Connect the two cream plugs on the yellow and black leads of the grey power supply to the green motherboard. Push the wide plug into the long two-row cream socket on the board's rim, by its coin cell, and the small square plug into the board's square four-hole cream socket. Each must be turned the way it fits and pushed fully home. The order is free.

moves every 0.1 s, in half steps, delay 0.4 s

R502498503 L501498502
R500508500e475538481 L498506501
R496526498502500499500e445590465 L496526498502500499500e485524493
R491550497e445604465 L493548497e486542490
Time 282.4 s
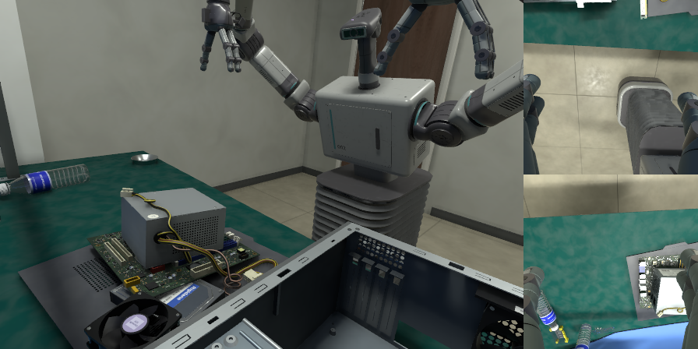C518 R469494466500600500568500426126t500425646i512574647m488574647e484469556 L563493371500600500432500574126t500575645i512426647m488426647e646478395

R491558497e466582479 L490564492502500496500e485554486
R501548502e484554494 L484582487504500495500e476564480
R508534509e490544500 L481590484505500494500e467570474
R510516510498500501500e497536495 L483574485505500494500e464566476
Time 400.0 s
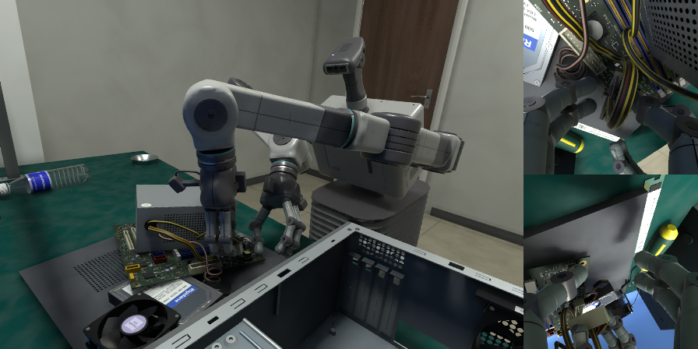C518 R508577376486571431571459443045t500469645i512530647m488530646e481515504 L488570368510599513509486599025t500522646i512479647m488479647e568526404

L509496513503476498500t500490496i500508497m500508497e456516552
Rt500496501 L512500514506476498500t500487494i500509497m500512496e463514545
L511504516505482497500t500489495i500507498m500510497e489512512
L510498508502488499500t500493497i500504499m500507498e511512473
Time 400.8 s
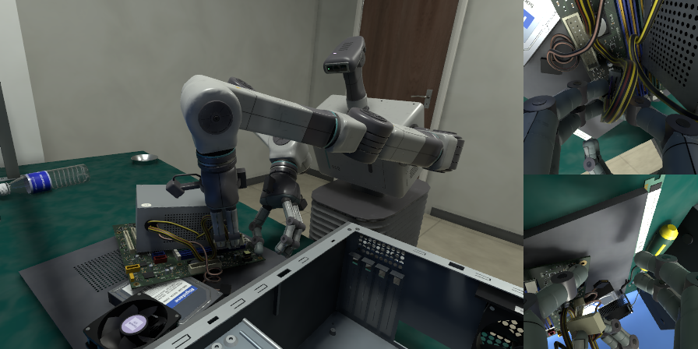C518 R508577376486571431571459443044t500469645i512530647m488530646e481515504 L488569370509597522480480596005t500511643i512490644m488487645e559527416

Li500499500
hold
Lt500496499i500501500m500504499
Lt500490496i500506498m500509497
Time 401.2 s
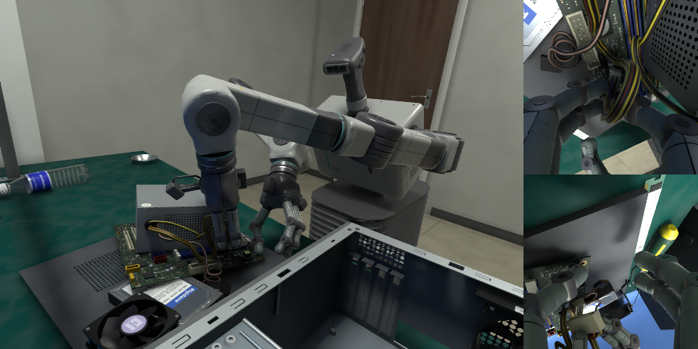C518 R508577376486571431571459443044t500469645i512530647m488530646e481515504 L488569370509597523478479595007t500512644i512489645m488486646e562528411

Lt500483492i500511496m500514494
Lt500481490i500514494m500517493
hold
Le505510494
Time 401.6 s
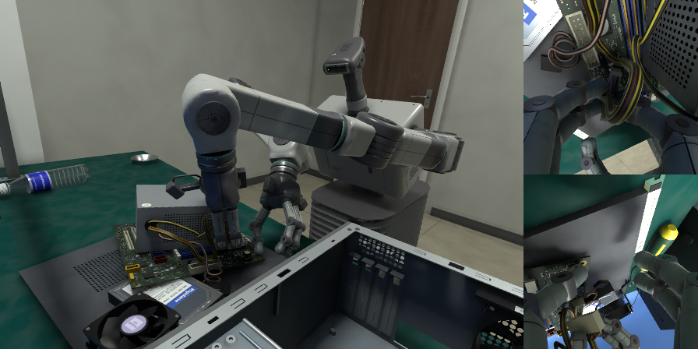C518 R508577376486571431571459443044t500469646i512530647m488530646e481515504 L488569370509597523478479595008t500513645i512489645m488486647e562528411

L507500507498498501500
L508502504495494503500
L508502504493490505500
L510502500493486507500
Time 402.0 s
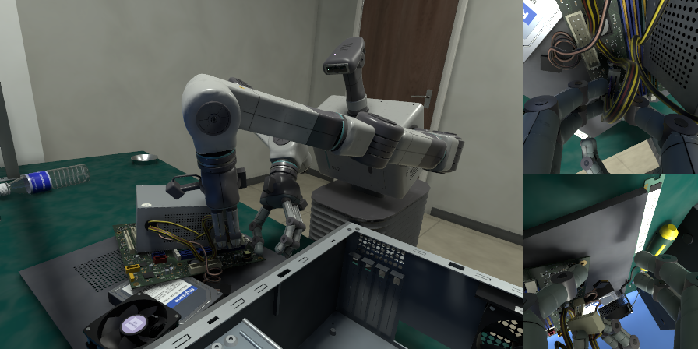C518 R508577376486571431571459443044t500469646i512530647m488530646e481515504 L488569370509597523478479595004t500511644i512490645m488488646e562528411

Rt500495500 L504502502491482511500
L506502501489478512500
L506504501489478512500
R499504503t500495501 L503502501488478511500
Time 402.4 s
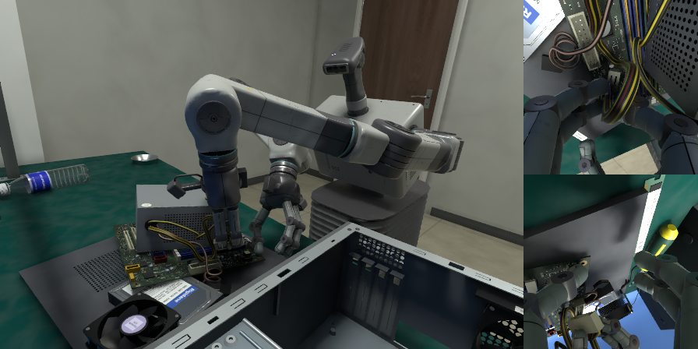C518 R508577376486571431571459443044t500469645i512530647m488530646e481515504 L488569370507598521475482595004t500511644i512490645m488488646e569531402

L503504501490478510500
L503504501490480510500
L503504498490480510500
L502502499493486507500
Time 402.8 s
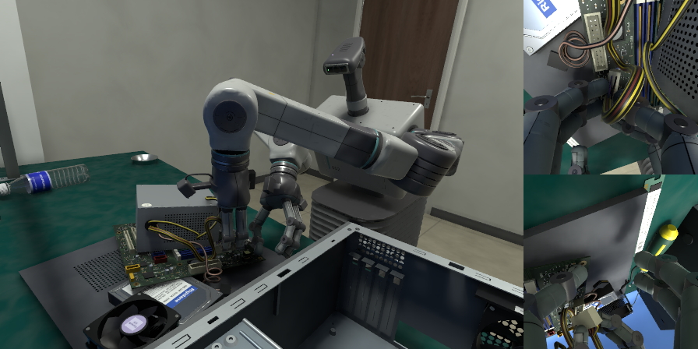C518 R508577376486571431571459443045t500469645i512530647m488530646e481515504 L488570369496599513463486592004t500511644i512490645m488488646e580536391

L501502502495490506500
L501498502
Rt500495502
hold
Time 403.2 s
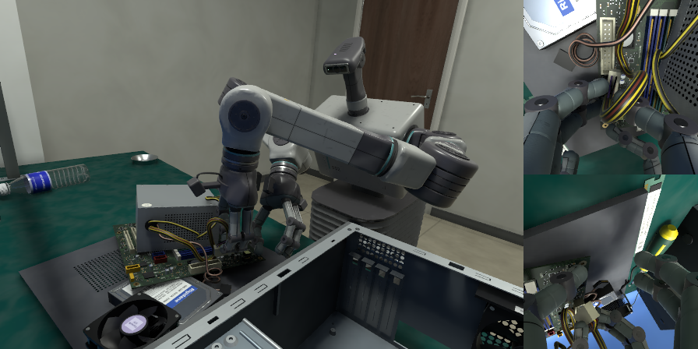C518 R508577376486571431571459443045t500469645i512530647m488530646e481515504 L488571368488599505450490586004t500510644i512491645m488488646e587539387

hold
L494498499
Rt500495501 L487498495500498500500
L480498492
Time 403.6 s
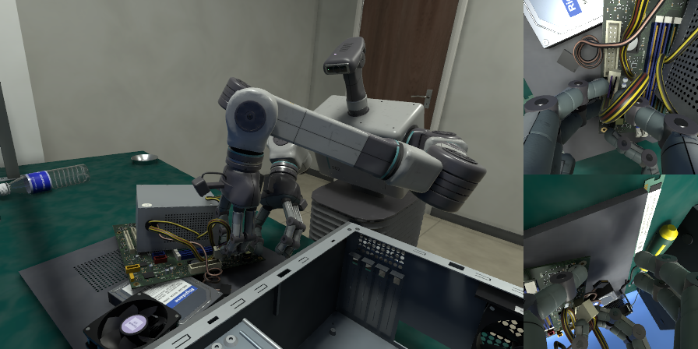C518 R508577376486571431571459443044t500469645i512530647m488530646e481515504 L488571368485599502447491584004t500510644i512491645m488488646e589540385

L475498488500498500500
L476500490501496502500
L477500491501496504500
L479500495501494504500
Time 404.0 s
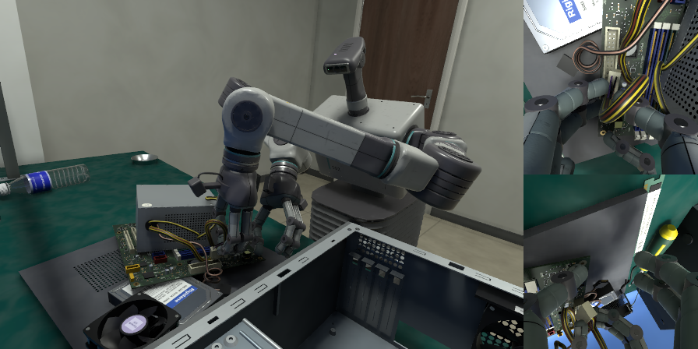C518 R508577376486571431571459443044t500469646i512530647m488530646e481515504 L486571367485599502446491584004t500510644i512491645m488488646e587539386

L479502498501494504500
Rt500496500 L484504499497492502500
L492504496492490498500
R501506502 L499504496489490495500
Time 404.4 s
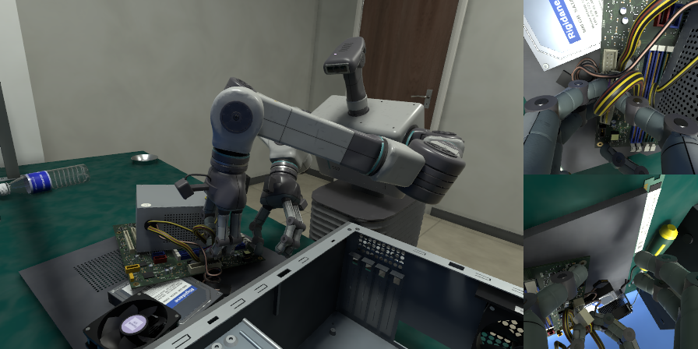C518 R508577376486571431571459443045t500468646i512530647m488530646e481515504 L482571365484599502445489583003t500510644i512491645m488488646e582538390

L502504496488492494500
R501504502
hold
hold
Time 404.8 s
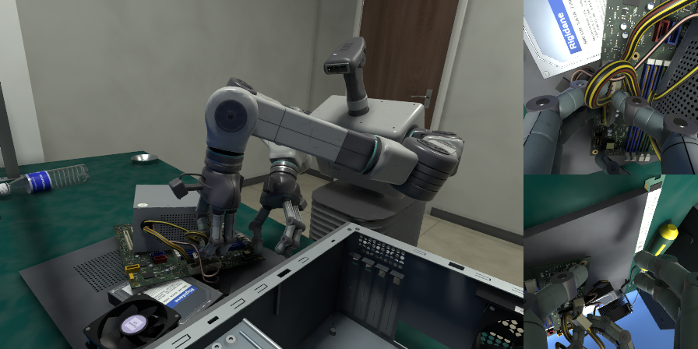C518 R508577376486571431571459443044t500469645i512530647m488530646e481516504 L480571364484599498440491580002t500509643i512493644m488487646e579538391

hold
L502500499499498498500
Rt500494501 L502498499
L502496499496498498500
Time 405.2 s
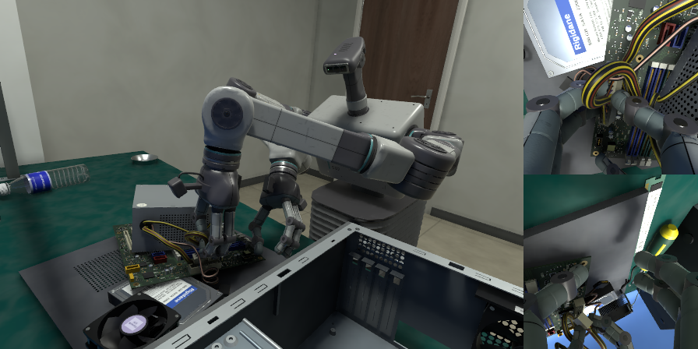C518 R508577376486571431571459443044t500469645i512530647m488530646e481516504 L480571363486599494438496579002t500509643i512493644m488487647e579537392

L503492501492500498500
L502494503483500497500
L502498503478500496500e496494505
Rt500495502 L501500504475500495500
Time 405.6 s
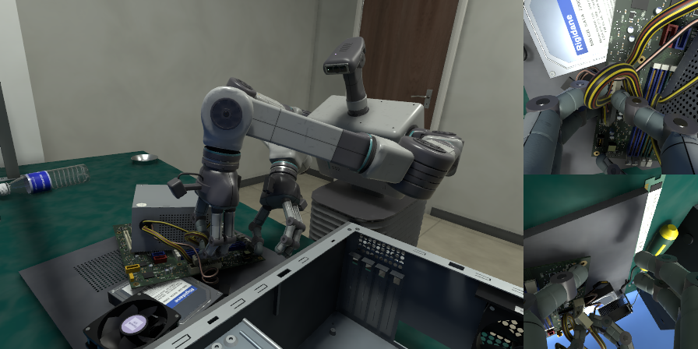C518 R508577376486571431571459443044t500469645i512530647m488530646e481516504 L480571363486599494438496578002t500509643i512493644m488487647e578537392

L499498503478502496500
L499502503482502495500
Rt500495501 L498502501486500497500
L499500503492500498500
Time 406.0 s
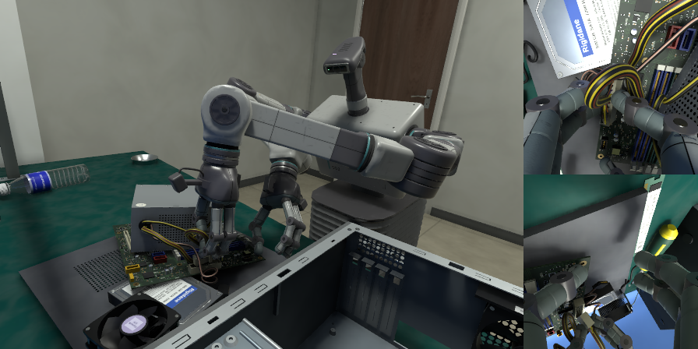C518 R508577376486571431571459443044t500469645i512530647m488530646e481515504 L480571362489598482438507578002t500509643i512493644m488487647e579536392

hold
L503500501
hold
hold
